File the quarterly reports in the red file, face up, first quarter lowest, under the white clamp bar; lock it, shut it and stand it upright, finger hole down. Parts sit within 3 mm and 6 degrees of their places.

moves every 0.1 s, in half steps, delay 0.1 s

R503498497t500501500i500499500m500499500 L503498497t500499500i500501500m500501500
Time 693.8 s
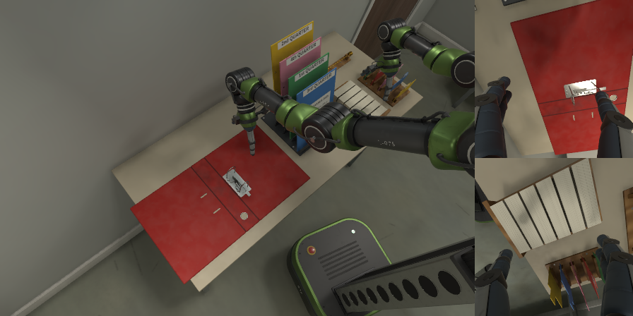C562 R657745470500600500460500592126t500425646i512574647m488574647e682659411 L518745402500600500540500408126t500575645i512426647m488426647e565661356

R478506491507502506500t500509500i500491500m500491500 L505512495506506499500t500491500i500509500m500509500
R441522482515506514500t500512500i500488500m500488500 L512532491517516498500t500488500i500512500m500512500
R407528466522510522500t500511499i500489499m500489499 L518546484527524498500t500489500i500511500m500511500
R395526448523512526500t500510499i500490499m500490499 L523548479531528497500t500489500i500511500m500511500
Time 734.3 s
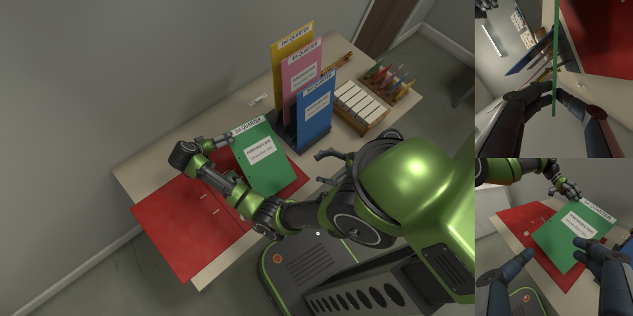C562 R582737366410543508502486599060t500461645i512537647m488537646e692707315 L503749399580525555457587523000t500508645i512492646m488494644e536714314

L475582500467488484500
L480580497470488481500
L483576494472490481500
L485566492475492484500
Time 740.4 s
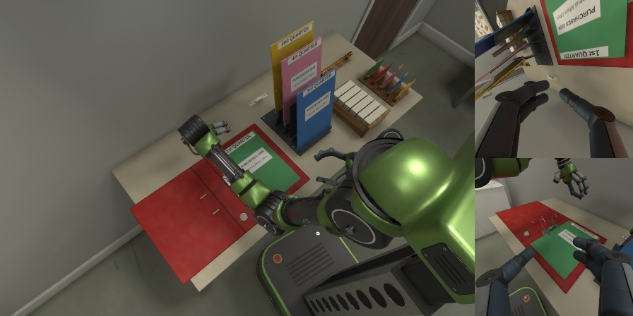C562 R582737366410543508502486599060t500461645i512537647m488537646e692707315 L498741406558557558432573495016t500517645i512484646m488485647e539714317

L539416552543514510500
L539416552543512510500
L539416550543512510500
L539416550543512510500
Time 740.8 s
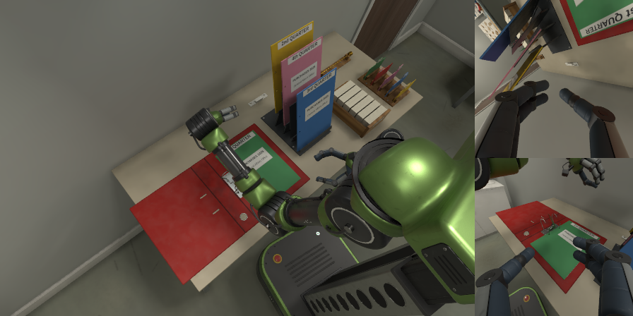C562 R582737366410543508502486599060t500461645i512537647m488537646e692707315 L505725417560544567428566521016t500517645i512484646m488484647e542715317

L539414550543512510500
L541414551543512510500
L540414548543512510500
L540414548541512510500
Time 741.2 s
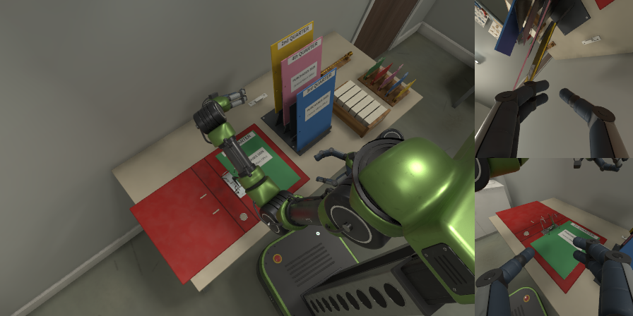C562 R582737366410543508502486599060t500461645i512537647m488537646e692707315 L511712425562533571426555539016t500517645i512484646m488484647e543715318

L540414548540512512500
L543416551538512511500
L551430553535510508500
L558444557527508506500
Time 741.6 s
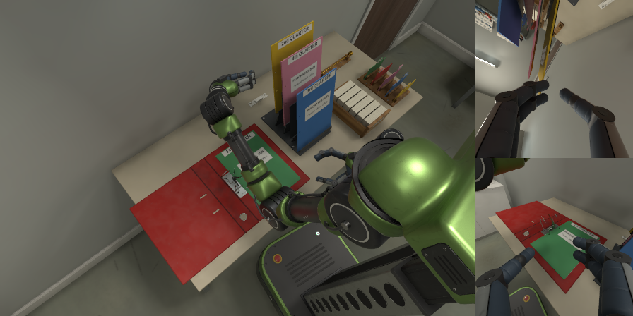C562 R582737366410543508502486599060t500461645i512537647m488537646e692707315 L519696435566518573427537557016t500517645i512484646m488484647e543714322

L568468561518504504500
L572484562
L555494544
hold
